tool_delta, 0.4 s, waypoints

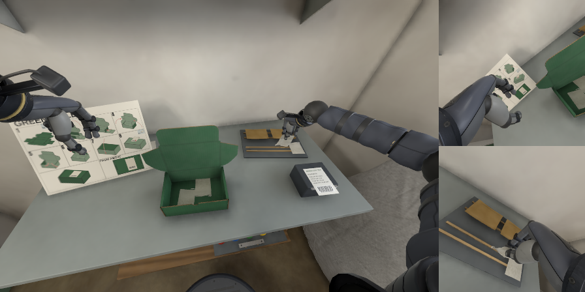R 306 486 557, 0 100 0, 2 0 100, 0, tips 14 38 126, 21 51 126, 4 50 126, -13 47 121, -28 49 109. L -309 252 270, 0 100 0, 16 0 -99, 40, tips 15 -19 124, 24 -74 125, 6 -74 125, -10 -40 66, -21 -39 60. Base. Camera 1427, 0 70 71, 100 0 0

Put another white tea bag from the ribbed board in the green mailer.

R500501492499500500500t502520493i499490496m500495497r500500500l500500500 L500500500500500500501t500500500i500500500m500501500l500500500 B500500500
